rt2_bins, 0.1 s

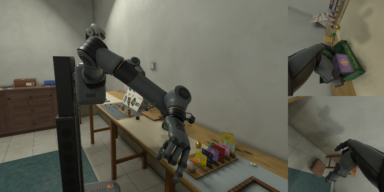R 281 -756 221, -51 -7 -86, 3 -100 7, 60, tips 17 -6 124, 28 98 125, 6 44 75, -13 40 67. L 591 -51 78, 51 20 -83, -46 89 -7, 43, tips 16 -5 120, 27 -84 118, 6 -45 63, -13 -42 57. Base. Camera 110 -1161 518, 24 95 -21, 97 -24 2

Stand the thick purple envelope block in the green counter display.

0 128 128 128 128 128 128 95 128 128 128 128 128 128 128 128 128 128 128 128 128 128 130 128 128 128 141 128 127 127 128 128 128 128 128 128 128 128 128 128 128 128
